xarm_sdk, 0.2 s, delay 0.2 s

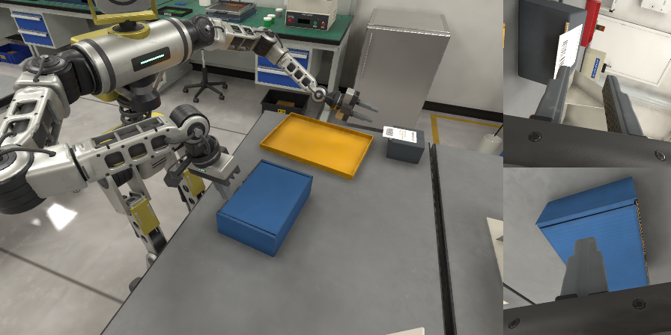R 431 -99 197, 17 25 -95, -98 -1 -18, 0. L 538 601 125, 94 26 -21, 20 5 98, 34. Base. Camera 787 -481 702, -46 62 -64, 80 60 1
right.set_servo_cartesian([431.1, -98.7, 196.7, -169.5, 13.9, -86.7])
right.set_gripper_position(0)
left.set_servo_cartesian([538.2, 600.6, 125.0, 102.0, 0.0, 105.2])
left.set_gripper_position(265)
base.move(0.0, 0.0, 0.0)

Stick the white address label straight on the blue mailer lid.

right.set_servo_cartesian([431.1, -98.7, 196.8, -169.5, 13.9, -86.7])
right.set_gripper_position(3)
left.set_servo_cartesian([572.3, 593.6, 83.2, 102.0, 0.0, 105.3])
base.move(-0.1, 0.0, 0.0)
